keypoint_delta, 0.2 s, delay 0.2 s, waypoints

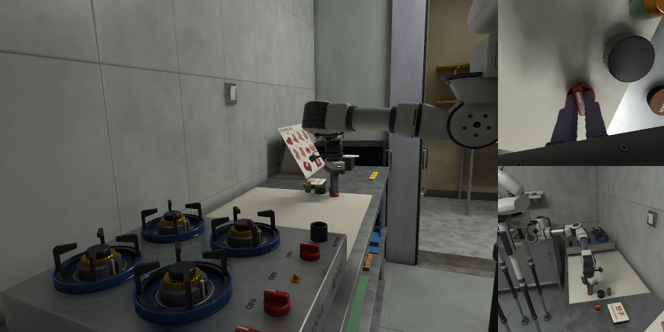R 328 337 1245, 0 100 1, -7 -1 100, 11. Base. Camera 372, -1 18 98, 100 5 0

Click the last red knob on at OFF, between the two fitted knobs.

R500492498498500511500500489 B499500500
